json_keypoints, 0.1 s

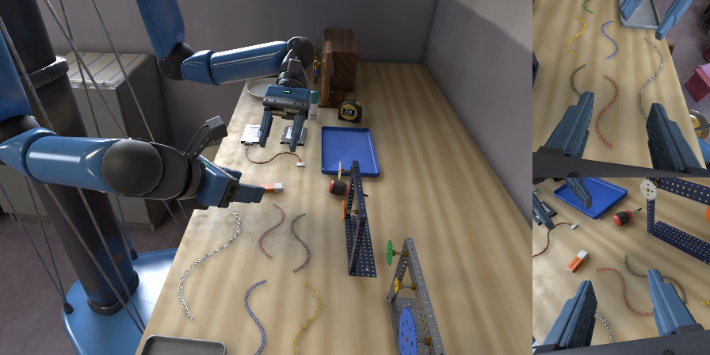R 444 -122 168, 40 71 -57, 87 -49 0, 53. L 458 39 168, 2 -82 -57, -100 -3 1, 55. Base. Camera 637 -598 566, -25 76 -60, 95 30 -1
{"right": {"points": [395.3, -207.2, 236.6, 411.7, -103.5, 167.8, 475.6, -139.7, 167.8]}, "left": {"points": [455.6, 137.5, 236.3, 420.4, 38.0, 167.9, 495.3, 40.0, 167.5]}, "base": [0.0, 0.0, 0.000]}

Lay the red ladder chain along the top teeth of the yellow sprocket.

{"right": {"points": [398.0, -193.1, 199.1, 425.4, -96.2, 129.2, 468.7, -121.2, 129.5]}, "left": {"points": [466.2, 119.2, 199.5, 443.2, 21.0, 129.5, 494.3, 22.4, 129.5]}, "base": [0.2, -0.1, 0.000]}
